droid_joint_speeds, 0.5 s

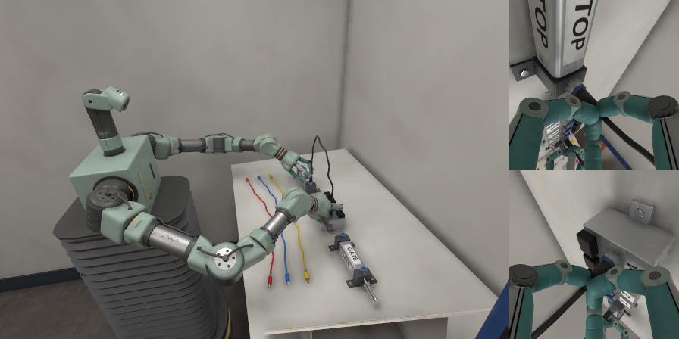R joints 67 29 -60 77 -135 58 51, 743 -114 79, 66 45 -60, -73 55 -40, 1, tips 0 -13 132, 2 1 123, -9 6 133. L joints 68 31 -63 79 -136 54 64, 743 120 84, 69 -44 -57, 69 64 34, 1, tips 0 11 133, 3 -2 128, -9 -7 134. Torso joints 287. Base. Camera 419 -860 718, 7 87 -49, 99 -13 -9

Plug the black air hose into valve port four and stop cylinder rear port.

[0.00, 0.00, 0.00, 0.01, 0.00, 0.00, 0.01, 1.00, 0.000, 0.003, 0.001, -0.003, -0.002, 0.000, 0.003, -0.002, 0.000, -0.01, 0.01, 0.00, 0.02, -0.02, -0.01, 0.01, 1.00, 0.000, -0.002, 0.000, -0.002, 0.002, -0.002, 0.002, 0.000, -0.001, 0.000, 0.000, 0.000, 0.000]
